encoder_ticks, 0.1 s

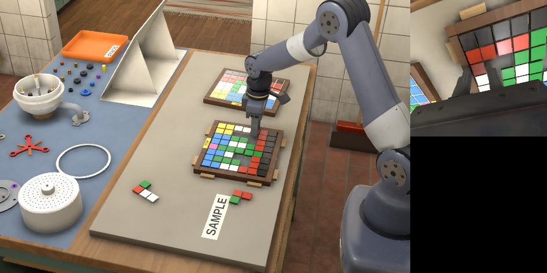R joints 36 46 82 0 52 -36, 457 -287 55, 0 0 -100, 0 100 0, 31. Torso joints 501. Base. Camera 276 1036 1035, 20 -77 -61, -97 -25 0
2457,2575,2977,2049,2640,1641,31,501,0,0,2048

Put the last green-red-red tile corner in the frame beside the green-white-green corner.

2457,2571,2977,2049,2645,1641,40,502,0,0,2048
